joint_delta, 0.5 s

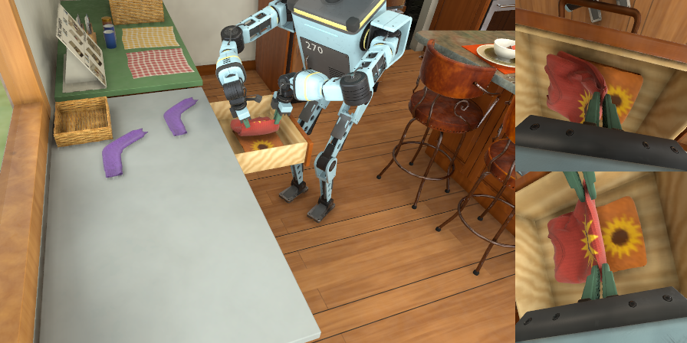R joints 101 14 -95 65 -81 89 -100, 506 -78 783, -38 3 -93, 46 87 -16, 6. L joints 107 18 -108 110 70 -63 70, 387 -10 782, 4 -20 -98, 48 87 -15, 7. Torso joints 411. Base. Camera 1544 895 1741, -57 -49 -65, -69 73 5

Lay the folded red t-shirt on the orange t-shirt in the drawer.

R474435499392489477453499 L482525474479474523473497 B500500500
